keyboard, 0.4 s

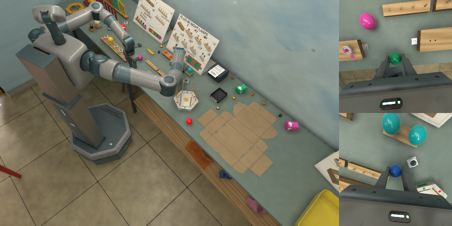R 74 1327 1125, 0 100 0, 81 0 -58, 42. L -277 1326 1219, 0 100 0, 70 0 -71, 42. Base. Camera 1364, 1 85 52, 100 -1 0

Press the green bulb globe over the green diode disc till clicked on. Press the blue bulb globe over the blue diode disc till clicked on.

R> r17 s1 x10 L> r18 s1 x10
